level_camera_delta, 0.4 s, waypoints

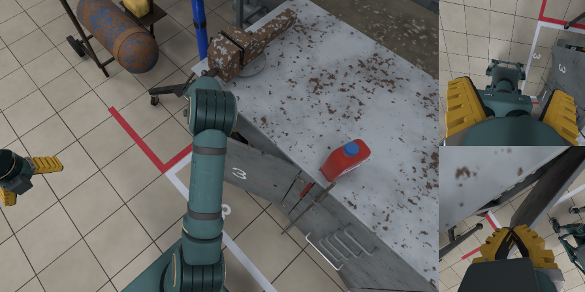R -45 927 564, 32 94 10, 32 0 -95, 0. L -478 641 213, 0 100 0, 75 0 67, 87. Camera 1772, -4 90 43, 100 5 0

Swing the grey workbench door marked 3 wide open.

R510568520499506504500 L500500500500500500501
